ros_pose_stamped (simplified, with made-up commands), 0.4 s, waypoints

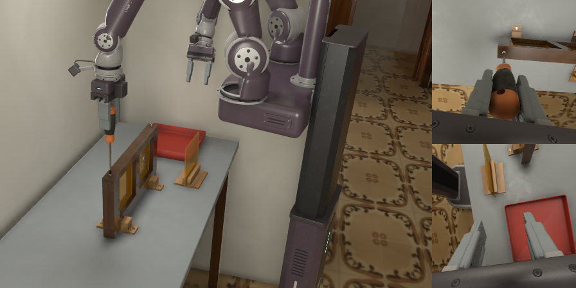R 390 -270 312, -8 42 -90, 98 19 0, 54. L 374 318 370, 1 0 -100, 9 -100 0, 33. Base. Camera -326 1354 928, 32 -84 -44, -92 -39 8
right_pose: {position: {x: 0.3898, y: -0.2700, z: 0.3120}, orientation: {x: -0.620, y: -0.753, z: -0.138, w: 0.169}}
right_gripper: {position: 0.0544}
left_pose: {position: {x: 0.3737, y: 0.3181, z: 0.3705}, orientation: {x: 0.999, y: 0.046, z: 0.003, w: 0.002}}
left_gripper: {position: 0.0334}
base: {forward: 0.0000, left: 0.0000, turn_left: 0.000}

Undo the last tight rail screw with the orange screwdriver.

right_pose: {position: {x: 0.3899, y: -0.2699, z: 0.3120}, orientation: {x: -0.620, y: -0.753, z: -0.138, w: 0.169}}
left_pose: {position: {x: 0.3739, y: 0.3175, z: 0.3732}, orientation: {x: 0.999, y: -0.036, z: 0.001, w: 0.000}}
left_gripper: {position: 0.0000}
base: {forward: 0.0001, left: -0.0001, turn_left: 0.000}
